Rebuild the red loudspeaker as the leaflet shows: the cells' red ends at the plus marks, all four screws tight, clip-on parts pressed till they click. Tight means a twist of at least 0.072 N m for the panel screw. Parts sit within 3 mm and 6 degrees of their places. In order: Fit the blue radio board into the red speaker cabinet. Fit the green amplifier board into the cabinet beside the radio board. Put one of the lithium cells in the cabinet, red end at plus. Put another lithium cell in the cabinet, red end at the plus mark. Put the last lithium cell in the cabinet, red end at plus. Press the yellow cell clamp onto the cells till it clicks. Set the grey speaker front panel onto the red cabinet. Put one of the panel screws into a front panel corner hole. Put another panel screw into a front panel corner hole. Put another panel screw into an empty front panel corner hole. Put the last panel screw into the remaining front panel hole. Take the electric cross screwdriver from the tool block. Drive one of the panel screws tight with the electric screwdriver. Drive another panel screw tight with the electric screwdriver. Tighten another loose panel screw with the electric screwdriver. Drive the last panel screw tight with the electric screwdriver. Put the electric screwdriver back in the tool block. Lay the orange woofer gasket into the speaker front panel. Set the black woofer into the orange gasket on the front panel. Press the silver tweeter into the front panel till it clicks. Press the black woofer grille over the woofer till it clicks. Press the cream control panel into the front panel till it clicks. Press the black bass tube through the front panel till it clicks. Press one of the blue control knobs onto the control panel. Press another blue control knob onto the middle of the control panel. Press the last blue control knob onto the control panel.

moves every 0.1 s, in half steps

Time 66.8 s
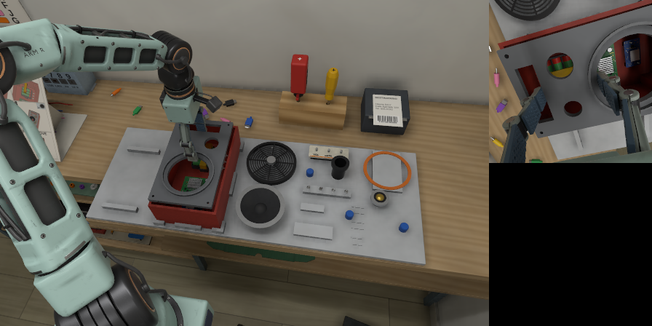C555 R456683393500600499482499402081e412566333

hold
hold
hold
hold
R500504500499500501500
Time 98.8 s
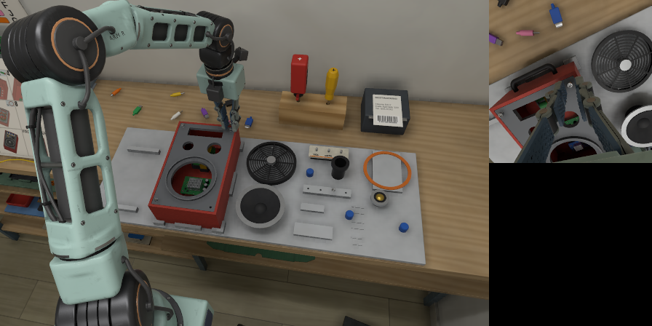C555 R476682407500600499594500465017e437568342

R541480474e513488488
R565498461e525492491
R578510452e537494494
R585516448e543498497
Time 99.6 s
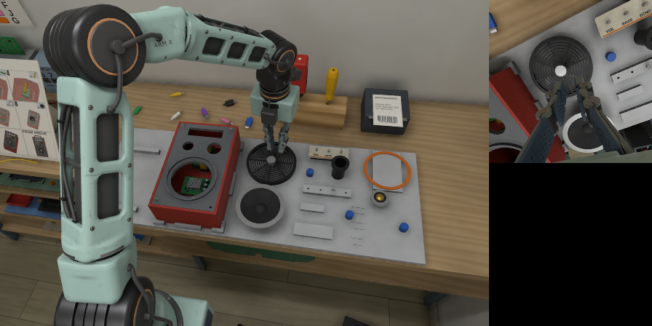C555 R508685388499600499594500465017e453566340

R585528445e551514503
R585528448
R582528451
R581532449
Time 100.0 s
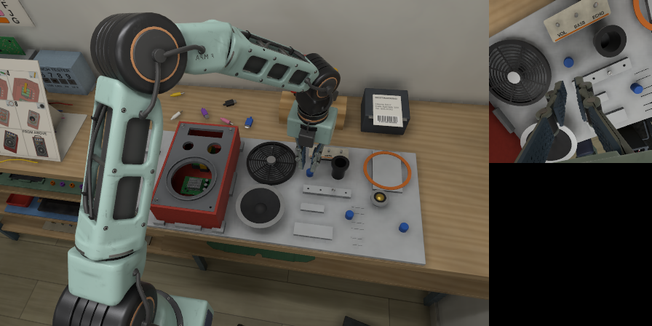C555 R527692377499600499594500465017e465570340

R576534453
R559532464
R540528475
R519514488
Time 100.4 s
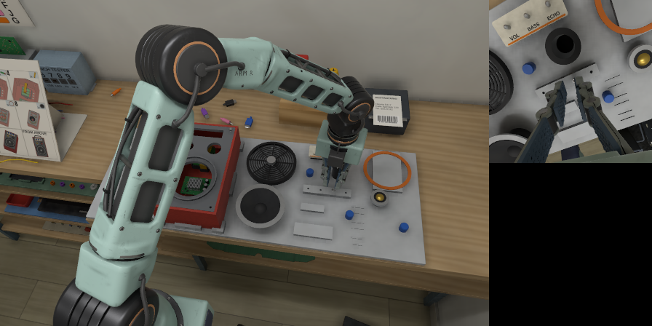C555 R540699369499600500594501465017e476575340

R506506495
R500500500
hold
R500502500
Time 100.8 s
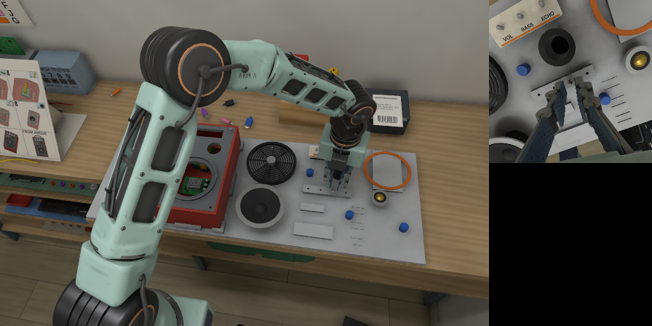C555 R541699368500600500594500465017e477576340

R500514500
R500528500
R500528500
R500522500
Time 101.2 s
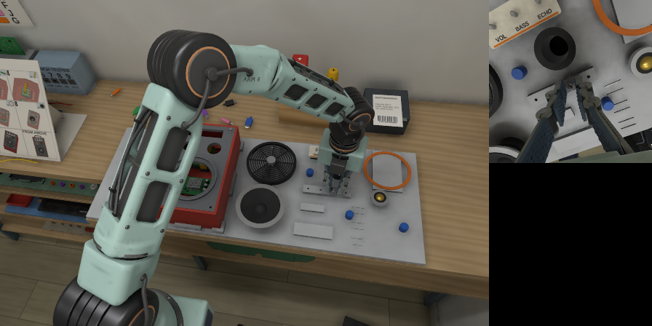C555 R541704368500600499594500465017e478578341

R500512500
hold
hold
R500500500500500500483
hold
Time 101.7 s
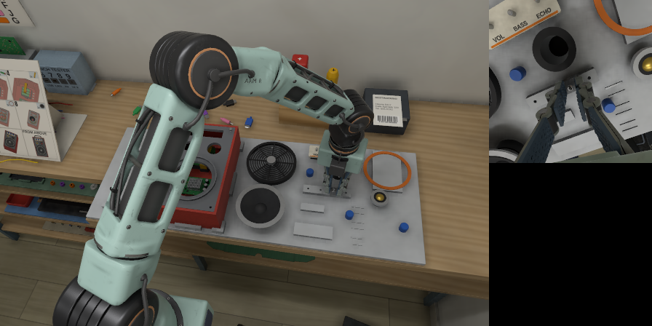C555 R541705368500600499594500465014e479579342

hold
hold
hold
hold
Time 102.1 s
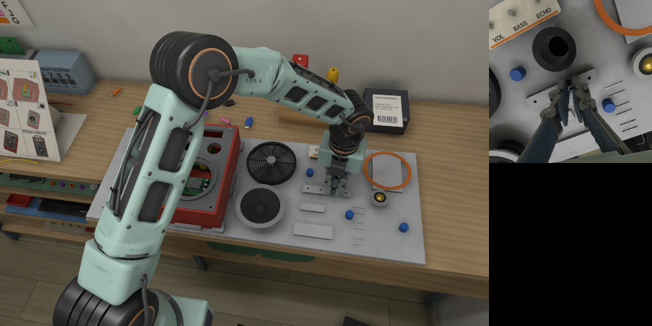C555 R541705368500600499594500465007e479579342

hold
hold
R499472499
R495444497e477472489
R475428493
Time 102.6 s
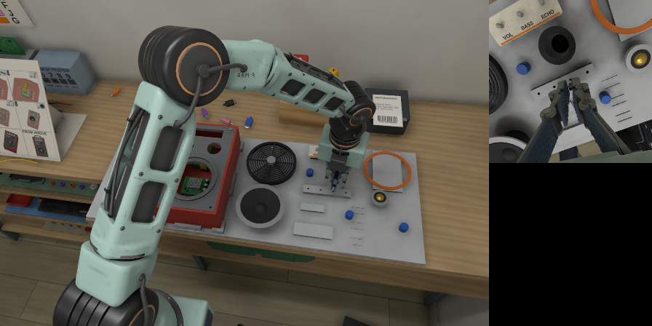C555 R540697367500600500594500465007e476575340

R454428490
R432436483
R416454481
R406466479
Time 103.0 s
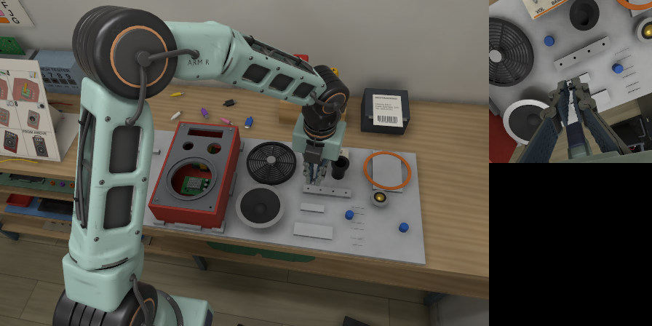C555 R524685364500600500594500465007e464562332

R402476477
R401482476
R402488477
R398490479
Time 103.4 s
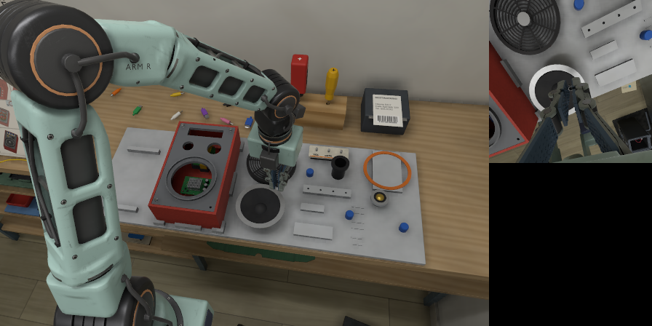C555 R502681359500600500594500465007e451553320

R399492477e453472448
R401492476
R398494476
R402496477
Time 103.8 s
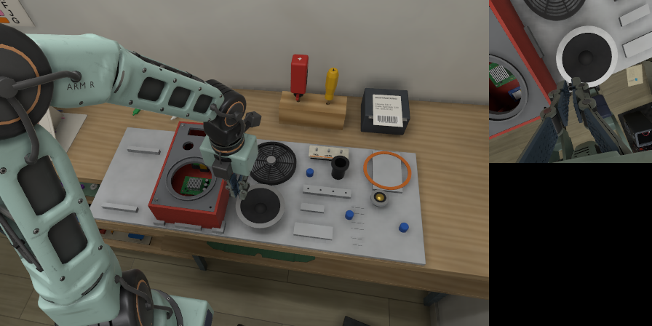C555 R480679353501600500594499465007e443546307

R403500479
R426506483
R450510489
R473508494
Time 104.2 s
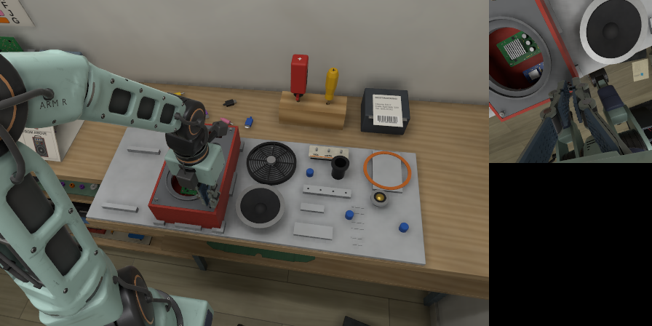C555 R465681349501600499594499465007e441544298

hold
hold
hold
R501504501
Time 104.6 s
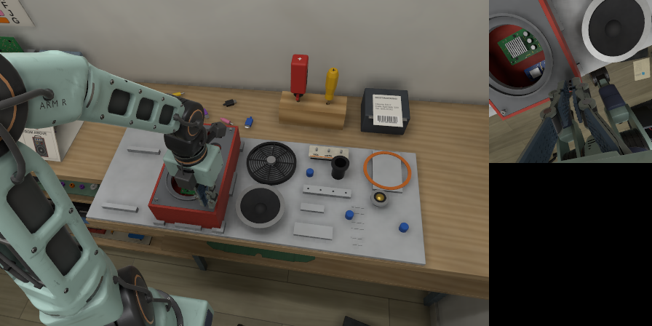C555 R465681349500600499594500465007e441544297

R501510501
R501512501
R503512500
R501508499
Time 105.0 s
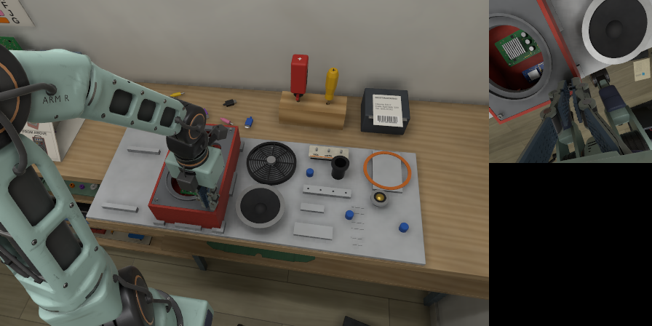C555 R465683349500600499594500465007e440545301

hold
hold
hold
R500504503
R500508503
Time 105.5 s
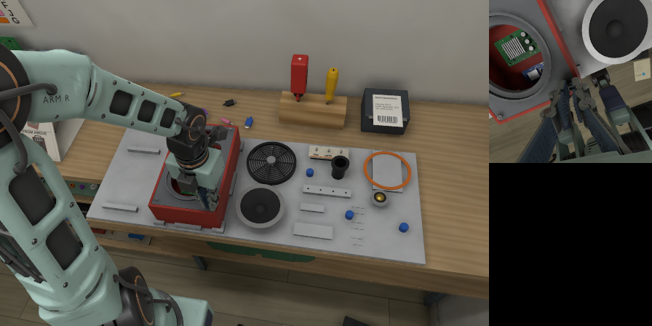C555 R465684349500600499594500465007e440545301

R500510500
R500510500
hold
R500500500500500500510
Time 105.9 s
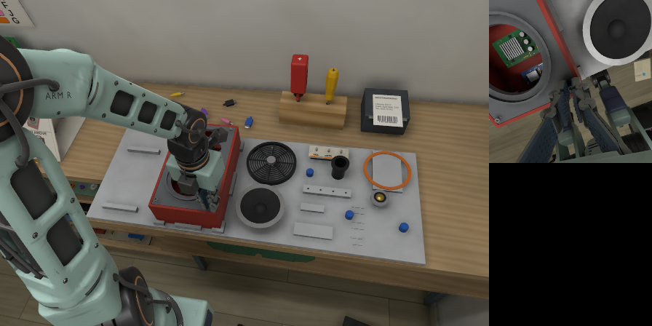C555 R465686350500600499594500465007e439546303

R500500500501500501509
hold
hold
hold
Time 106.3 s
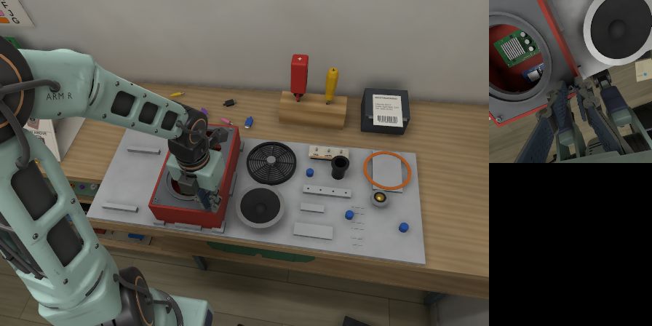C555 R465685350499600500594500465016e440545303

R501502499
hold
hold
hold
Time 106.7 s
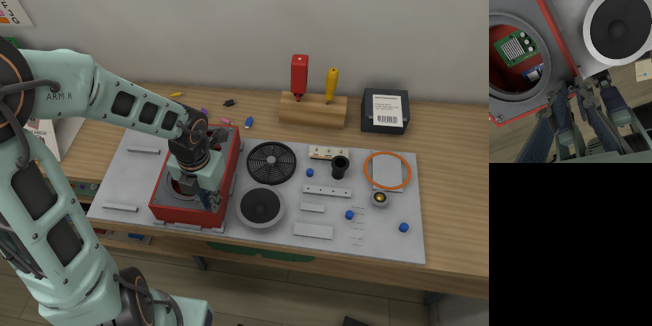C555 R465685350499600500594500465016e440545303

R500498500
R500478500
R504454504499502499500
R517446528500510494500
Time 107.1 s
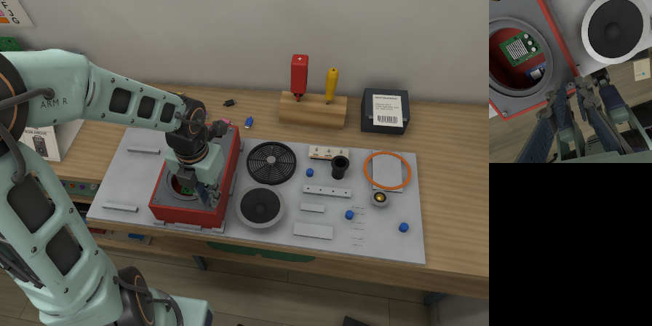C555 R466679351500600499593499464017e441544298

R531454553502518493540
R542460575503524489540
R549466585504528486540
R550470589505530488540e471520563
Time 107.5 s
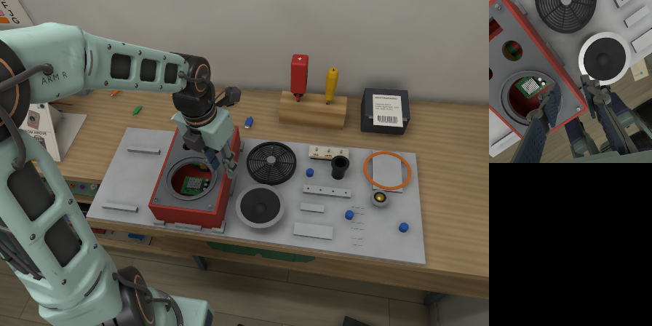C555 R475670368509600501584493447042e439545303

R553472592506530486540
R554474594508530485500
R553476592509530486500
R554478591511530488500
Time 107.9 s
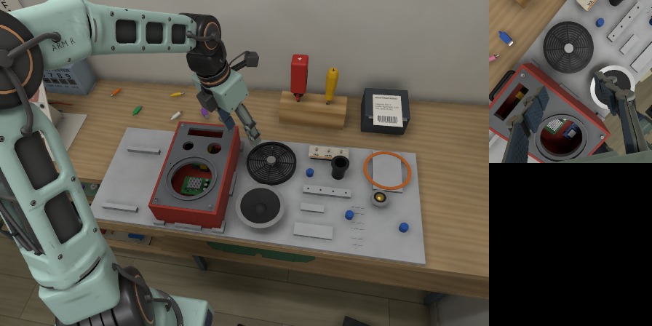C555 R487665388519598503568489428075e433552319

R554478591512530487500
R554476591512530487500
R553476595514530485500
R554478594515530487500
